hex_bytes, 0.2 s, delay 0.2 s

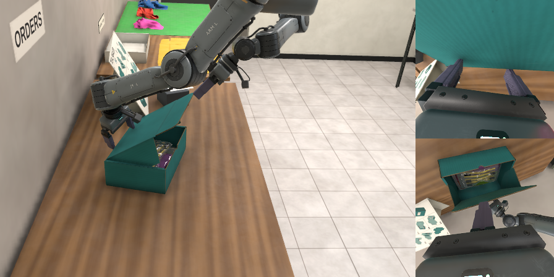R -2 588 1342, -67 73 -16, 0 -22 -97, 0. L -261 750 1332, 8 91 41, -53 39 -75, 94. Base. Camera 863, 2 49 87, 100 -5 0

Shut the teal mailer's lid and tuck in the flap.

7F88298227F08187FAFFF800800800800800800014800800800
